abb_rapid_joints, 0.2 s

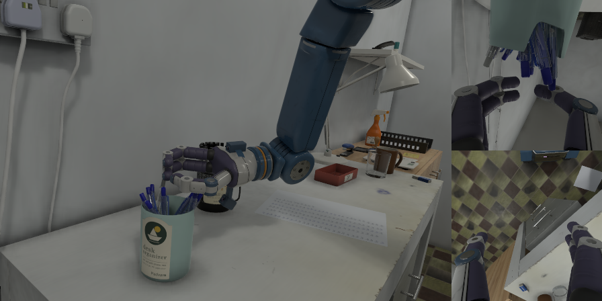R joints 117 0 66 0 -50 -90, 659 -225 941, 0 0 -100, 0 100 0, 126, tips 0 -75 146, 12 74 147, -12 74 147. L joints 107 37 86 -105 -92 78, 387 668 984, -38 92 -6, -91 -39 -12, 21, tips 0 20 129, 12 -18 131, -12 -18 131. Torso joints 785. Camera -99 649 1136, 97 -13 -22, -12 -99 9
T_ROB_R: MoveAbsJ [116.6,0.0,65.7,0.0,-50.0,-90.0], vmax, fine, tool0;
T_ROB_R: g_MoveTo 126.1;
T_ROB_R: Set_thumb [0.0,-74.9,145.6];
T_ROB_R: Set_index [11.5,73.6,146.7];
T_ROB_R: Set_middle [-11.5,73.6,146.7];
T_ROB_L: MoveAbsJ [107.2,37.2,85.9,-104.8,-92.0,78.2], vmax, fine, tool0;
T_ROB_L: g_MoveTo 20.6;
T_ROB_L: Set_thumb [0.0,19.6,129.4];
T_ROB_L: Set_index [11.5,-18.1,130.9];
T_ROB_L: Set_middle [-11.5,-18.0,131.2];
Set_torso [785.4];

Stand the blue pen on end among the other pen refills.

T_ROB_R: MoveAbsJ [116.7,0.0,65.8,0.0,-50.0,-90.0], vmax, fine, tool0;
T_ROB_L: MoveAbsJ [111.4,38.3,89.0,-105.8,-93.3,76.8], vmax, fine, tool0;
T_ROB_L: g_MoveTo 22.5;
T_ROB_L: Set_thumb [0.0,22.1,129.4];
T_ROB_L: Set_index [11.5,-20.6,130.8];
T_ROB_L: Set_middle [-11.5,-21.1,131.1];
